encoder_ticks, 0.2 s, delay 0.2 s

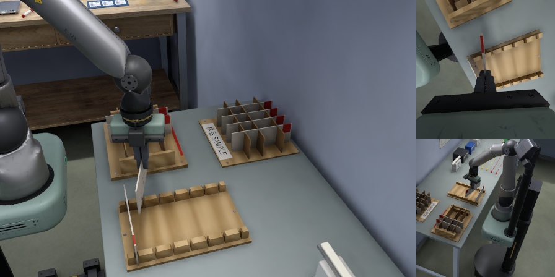R joints 62 1 43 137 -2 42 -92, 335 -106 159, 0 -1 -100, 96 -26 0, 2. Torso joints 515. Base. Camera 274 -819 725, 24 78 -58, 96 -29 1
2753,2063,2536,3607,2026,2526,997,2,515,0,0,2048

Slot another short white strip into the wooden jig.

2674,2059,2579,3613,2034,2528,1309,0,515,0,0,2048
